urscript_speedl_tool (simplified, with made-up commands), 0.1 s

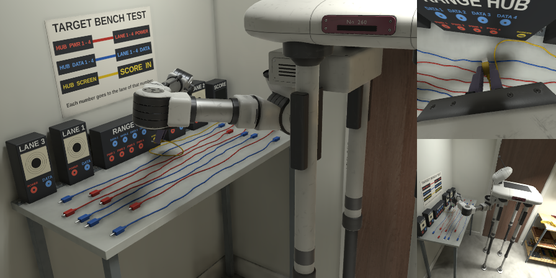R -202 521 1435, -42 90 15, 32 -1 95, 15. Base. Camera 1450, -2 35 94, 100 7 0

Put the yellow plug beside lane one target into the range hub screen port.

speedl(in_tool([0.016, 0.142, 0.074, -0.23, -0.05, 0.61]), a=5)
rq_move(255)
set_base([0.000, 0.000, 0.00])
